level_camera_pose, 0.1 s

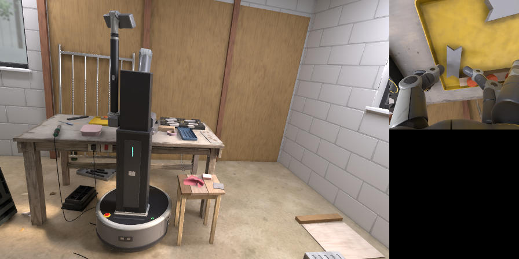R -470 534 2079, 0 100 0, -100 0 4, 43, tips 0 -34 176, 30 125 157, 0 32 178, -30 124 157. Base. Camera 600, 3 28 96, 99 -11 0
R382634770500600500400500504043t500500500i500500500m500500500r500500500 B500500500

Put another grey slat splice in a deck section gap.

R382635770498600500400498504043i500501500
